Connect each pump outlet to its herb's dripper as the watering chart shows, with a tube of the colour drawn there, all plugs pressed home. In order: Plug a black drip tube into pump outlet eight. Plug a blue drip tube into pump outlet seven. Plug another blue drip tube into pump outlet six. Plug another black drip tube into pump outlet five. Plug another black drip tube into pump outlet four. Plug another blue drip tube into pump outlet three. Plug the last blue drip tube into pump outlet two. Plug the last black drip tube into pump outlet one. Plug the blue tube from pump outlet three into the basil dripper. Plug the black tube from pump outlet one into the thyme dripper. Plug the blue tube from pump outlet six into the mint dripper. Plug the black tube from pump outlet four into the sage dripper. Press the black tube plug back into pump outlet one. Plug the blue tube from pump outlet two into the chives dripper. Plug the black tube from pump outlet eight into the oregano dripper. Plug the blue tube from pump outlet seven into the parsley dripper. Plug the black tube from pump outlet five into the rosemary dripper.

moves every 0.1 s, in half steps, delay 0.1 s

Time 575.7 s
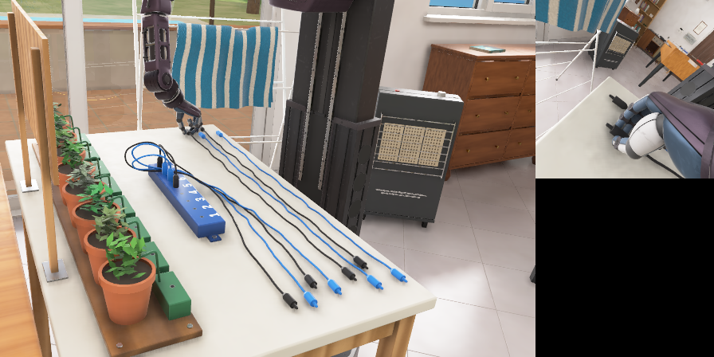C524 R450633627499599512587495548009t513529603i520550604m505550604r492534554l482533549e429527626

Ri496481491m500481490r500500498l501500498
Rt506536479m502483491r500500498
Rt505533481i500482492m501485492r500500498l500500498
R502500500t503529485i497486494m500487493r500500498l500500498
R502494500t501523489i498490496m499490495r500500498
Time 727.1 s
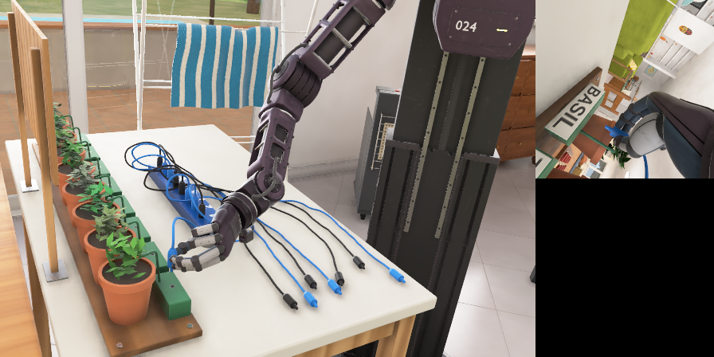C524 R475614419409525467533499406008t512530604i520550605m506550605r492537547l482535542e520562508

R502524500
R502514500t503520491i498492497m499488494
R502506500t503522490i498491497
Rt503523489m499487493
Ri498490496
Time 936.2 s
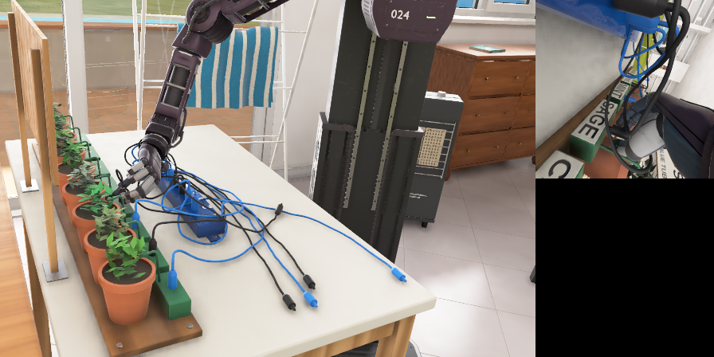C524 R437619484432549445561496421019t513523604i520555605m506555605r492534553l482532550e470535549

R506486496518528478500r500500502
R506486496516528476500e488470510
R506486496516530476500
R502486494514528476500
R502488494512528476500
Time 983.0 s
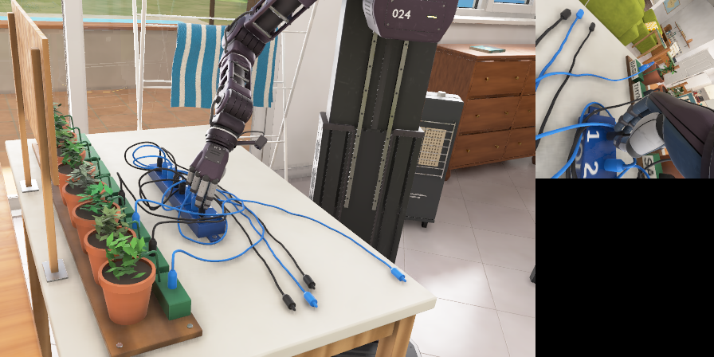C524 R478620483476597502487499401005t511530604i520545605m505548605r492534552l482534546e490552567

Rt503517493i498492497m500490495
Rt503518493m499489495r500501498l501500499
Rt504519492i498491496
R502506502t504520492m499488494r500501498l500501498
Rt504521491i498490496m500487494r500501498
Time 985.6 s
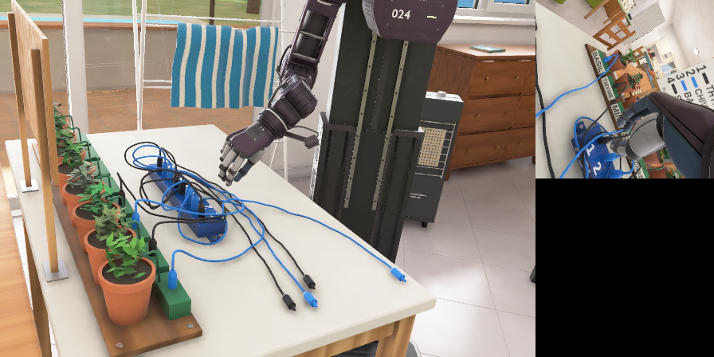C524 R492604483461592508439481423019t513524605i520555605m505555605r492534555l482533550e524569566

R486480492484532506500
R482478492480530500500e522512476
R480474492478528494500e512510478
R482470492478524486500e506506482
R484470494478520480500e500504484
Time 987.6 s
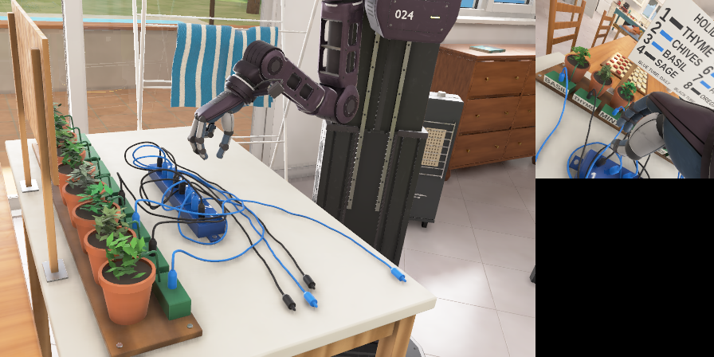C524 R483590477500599486409494458019t513524605i520555605m505555605r492534555l482533550e547576537

B524547500
B526552500
B527553500
B525549500
B522543500
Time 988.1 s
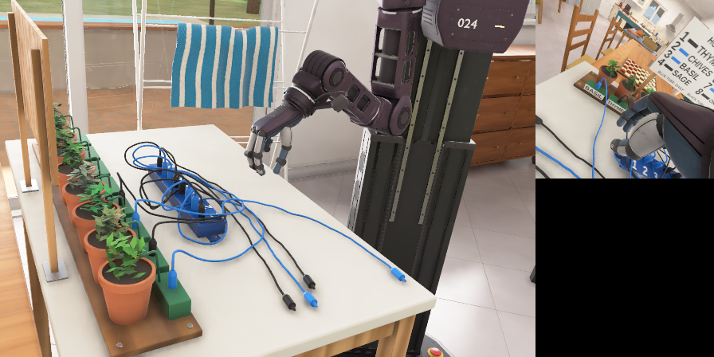C524 R514590461499599486409494458019t513524605i520555605m505555605r492534555l482533550e578576521

B517534500
B512523500
B505510500
hold
hold
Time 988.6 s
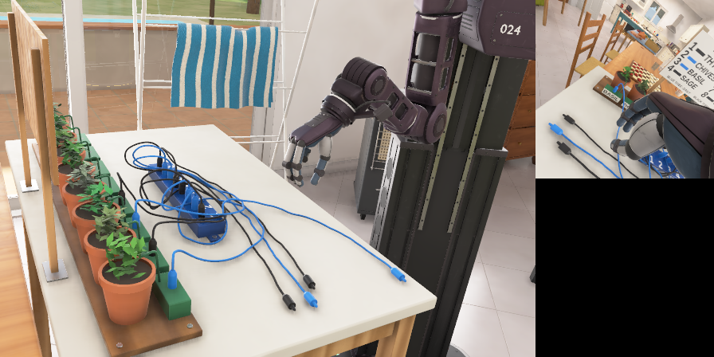C524 R525590455499599487409493458019t513524605i520555605m505555605r492534555l482533550e588576516

hold
hold
hold
R518506502504496506500e504498524
R532514506508492512500e506496548
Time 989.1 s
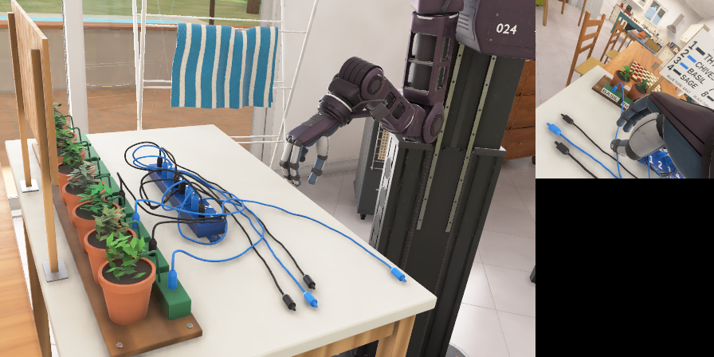C524 R524590456499599487409493458019t513524605i520555605m505555605r492534555l482533550e588576516

R548520506512486518500e505492564
R558522500516482522500e501490564
R560522482518480526500e490492544
R558520462518478528500e476498520
R554516452520478528500e464502500
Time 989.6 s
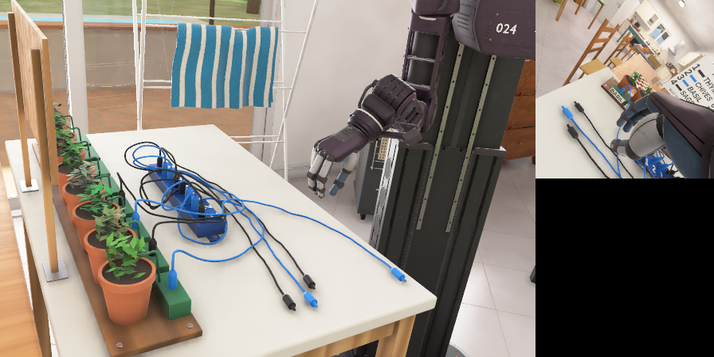C524 R536595455482598498418484445019t513524605i520555605m505555605r492534555l482533550e589574529

R550514454520478528500e458504490
R546514462520478528500e472504486
R542514470518478528500
R540514478518478528500
R538514486520478528500
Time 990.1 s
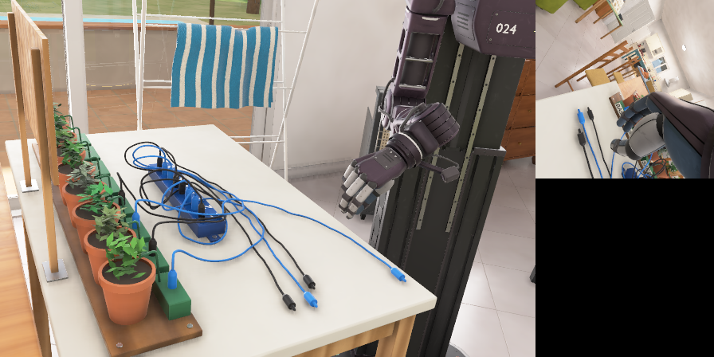C524 R547599446457590508436476427019t513524605i520555605m505555605r492534555l482533550e582575527

R538518498520478528500
R538520510518478526500
R544528534516482522500e500492538
R550534554510490514500e482490548
R543534564498502498500e478488550
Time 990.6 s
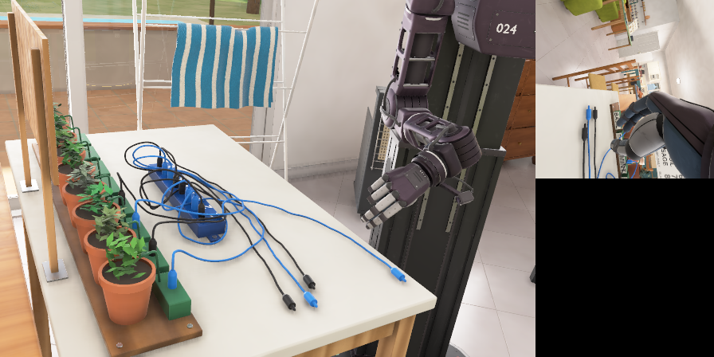C524 R556604449437577512455476414019t513524605i520555605m505555605r492534555l482533550e583574530

R534530560488514482500e482486544
R524524548482520472500e490486536
R518520536482522470500e494488528
R514518526482522470500e496492522
R512516520480522470500e498492518
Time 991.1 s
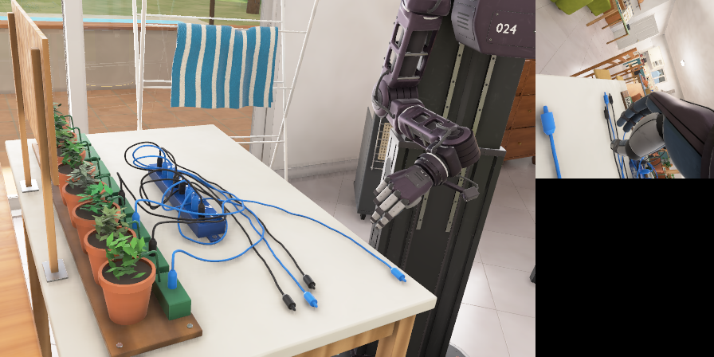C524 R563610462452587509440476423019t513524605i520555605m505555605r492534555l482533550e579571540

R512514512480522472500e498494514
R512514506482522472500e500496510
R512516502482522472500e496498504
R512516498482522472500
R512518496480522472500e500498504
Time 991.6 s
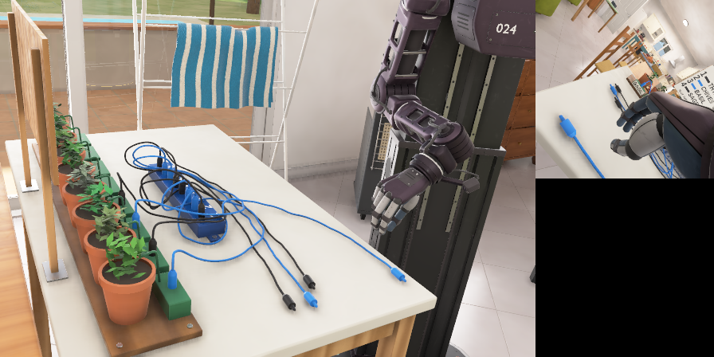C524 R567615464477597500422481441019t513524605i520555605m505555605r492534555l482533550e579570544

R512520494480522472500e498498504
R510520494484518474500
R508518492486514480500
R508520492490510486500e500502496
R510522490494506492500e492504490
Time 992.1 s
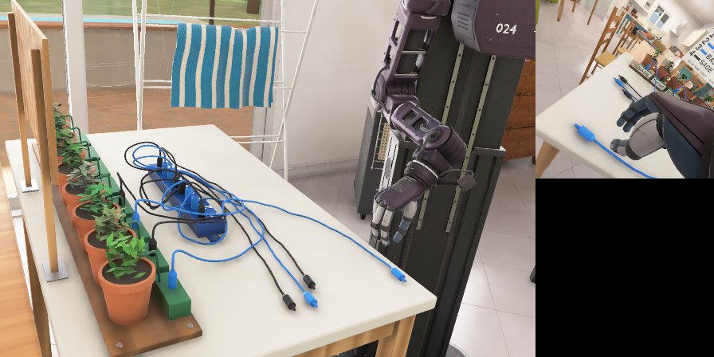C524 R569620462497599488410492456019t513524605i520555605m505555605r492534555l482533550e579569544

R508516492e492504490
hold
hold
hold
R506508488500502500500
R510516474
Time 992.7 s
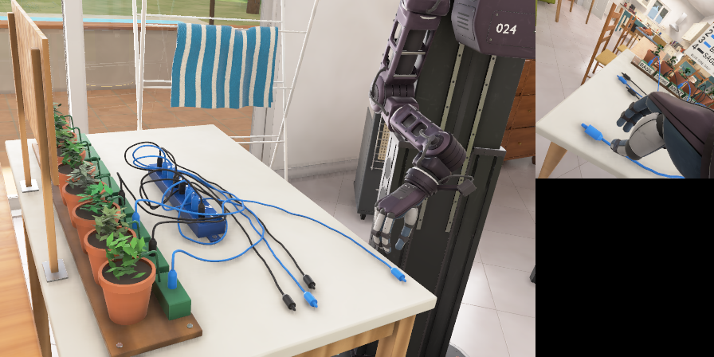C524 R571623460499599486409494458019t513524605i520555605m505555605r492534555l482533550e578570542

R514526466500502500500
R514532468500502500500
R512534478
R506532490
R502526498
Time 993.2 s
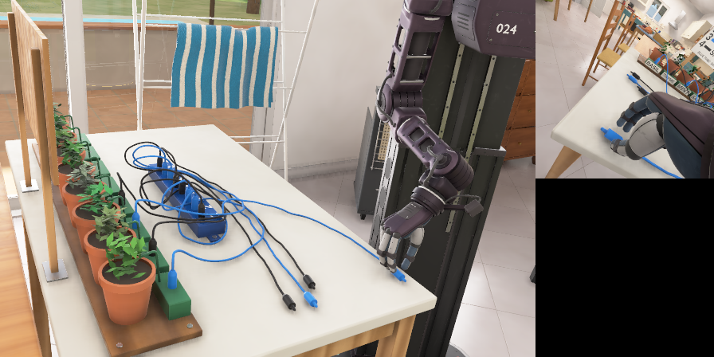C524 R573630454499599486409494460019t513524605i520555605m505555605r492534555l482533550e581573535

R502518498
hold
hold
Rt501499500
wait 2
Rt501503500i500498500m500499500
Rt502517495i499491497m500492497r500500499l500500499
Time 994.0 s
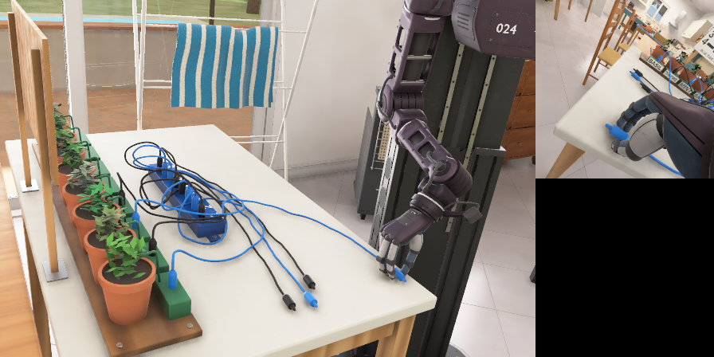C524 R573632454499599486409494460018t512525604i520555605m505555605r492534555l482533550e582573535

Rt504531486i498484494m499485493r500500497l501500498
Rt506539476i497479491m499480490
Rt506536477i497480491m499481490l501500498
Ri496479491r500500498l500500498
Rt506535478i493482492r500500498l500500498
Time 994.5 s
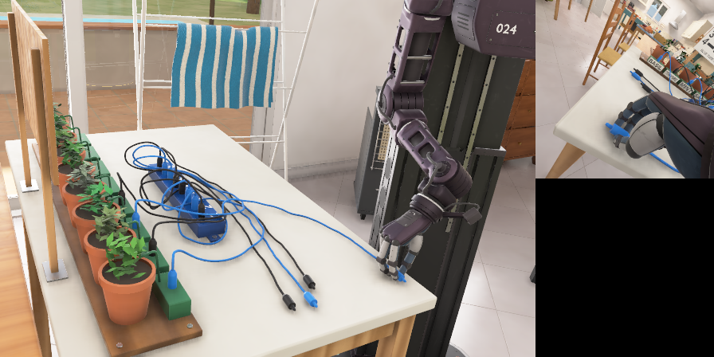C524 R573633454499599486409494460007t512531603i525549604m504552604r492534552l483533548e582573535

Rt506531482i493485494m500484492r500500498l500500498
Rt506525487i497486494m500486493r500500498l500500498
Rt505521490i499487495m500488494r500500498
R500500500t504518492i498489495m499490495r500500498l500501498
R500494500t504516494i498490496m500491496
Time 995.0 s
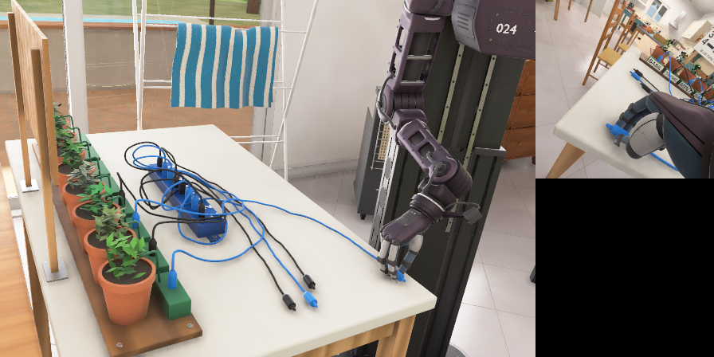C524 R573632454499599486409494459008t512531603i520551605m505552605r492534549l482533545e582573535

R500484502t504514495i498491497r500501498
R500472502t504518493i498490496m500490496l500501499
R500462504t503521491i498488496m499490495e494496510
R500454506t503523489i498487495m499490495r499501499e492496512
R498454506t503525488i498485494m499488494
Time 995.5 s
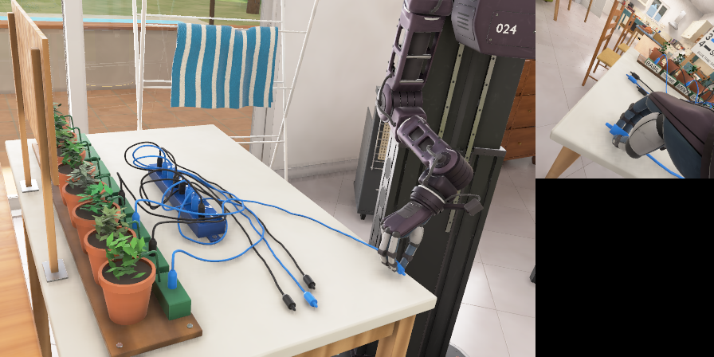C524 R573627455499599486409494460009t514530603i519551605m505551604r492535547l482535543e581573536

R498456504r499501500
R500466504r500501500
hold
R502496500t502523490i499486495m501489495
hold
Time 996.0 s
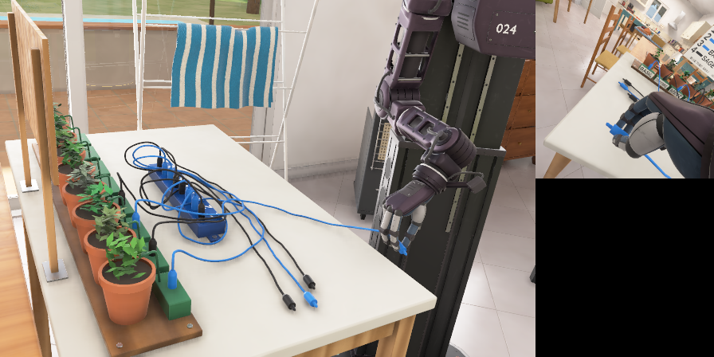C524 R572618456499599486409494459008t514530603i519551605m504550604r492536547l482535543e581572539

Rt501522490i498487495m500490495
Rt501519492i498489496m499491496
R502498498t500514495i498492497m499493497
R502488498500494506500t501512496i499493498m500494498
R502474498500486514500t500511497i499494498m500495498
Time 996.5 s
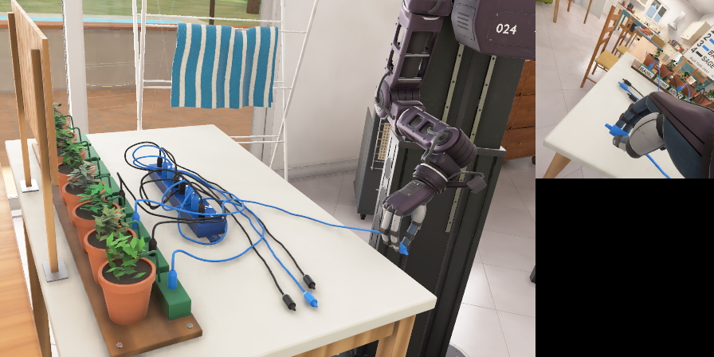C524 R572618456499599486409494459009t513530604i520550605m505551605r492536547l482535543e581572539

R502462498498478520500t501510497e492494514
R502458496498474524500e490492518
R502460496498470528500t501510497i499495499m500496498e492492520
R502464498498470528500
R502466498496470528500
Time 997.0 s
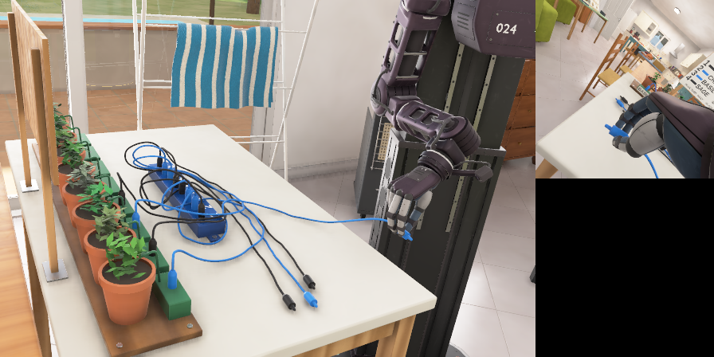C524 R572609456485598484420478444010t512529604i520550605m505551605r492536547l482535543e578570542

R502470498496470528500t501509497
R500472498496470530500t501508497i500496498
R500474498498470530500t500507498m500497499
R500476498498472528500
R500478496496472528500t501512496i499495498m500495498
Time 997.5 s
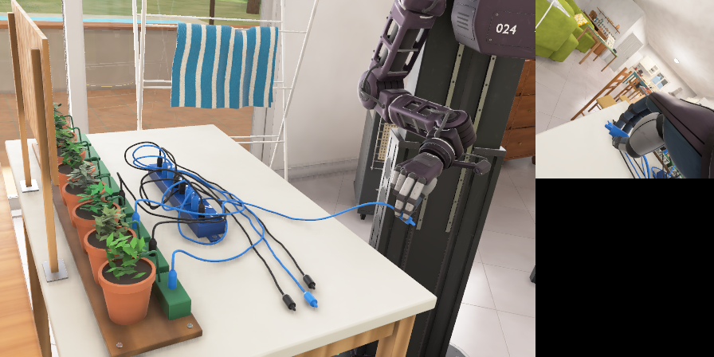C524 R571601455465590474448458425010t512528604i520550605m505551605r492536547l482535543e569568547

R500480496496470530500t502518493i498492497m499492496
R498482496498470530500
R498482496498472530500t502518493i498491497m499491496
R496482496496472528500t503520492i499490497m500490496
R496482494496472528500t503521491i499489496e446482496
